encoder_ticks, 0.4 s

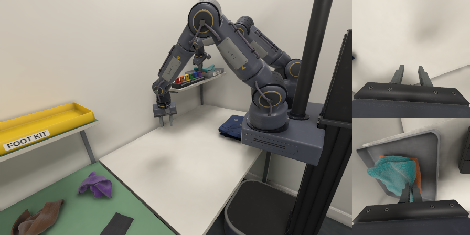R joints -38 58 -62 59 1 63 4, 653 -243 378, 27 -45 -85, 14 89 -43, 8. L joints 22 31 -1 100 -8 34 -59, 485 342 192, 20 -17 -97, 64 77 0, 38. Torso joints 551. Base. Camera -84 854 563, 63 -66 -41, -75 -66 -9
1611,2708,1348,2724,2064,2767,2093,8,2299,2399,2039,3186,1960,2440,1379,38,551,0,0,2048

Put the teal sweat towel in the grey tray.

1610,2701,1353,2734,2068,2754,2091,27,2299,2399,2039,3186,1960,2440,1379,38,551,0,0,2048
